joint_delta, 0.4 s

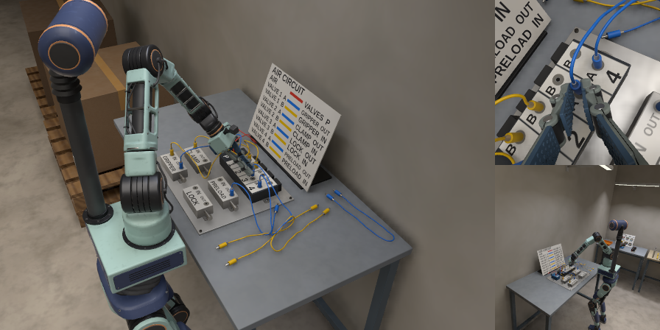R joints -67 40 -25 110 -39 39 126, 476 213 90, 46 -44 -77, -71 -70 -3, 13. Torso joints 414. Base. Camera -199 -984 1161, 39 69 -61, 88 -48 1

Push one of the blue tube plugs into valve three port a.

R499519499498499487511494
